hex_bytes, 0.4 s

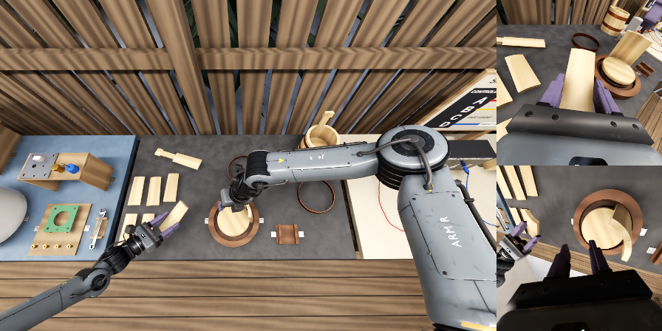R -77 706 155, -38 92 -10, 90 39 20, 36. L -305 795 116, 64 40 66, 75 -10 -66, 55. Base. Head 0 66. Camera 1713, 0 91 41, 100 0 0

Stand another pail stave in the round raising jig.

90F4DC882CD17CE7949C9A528B28DC331A27A2784D800800800800800
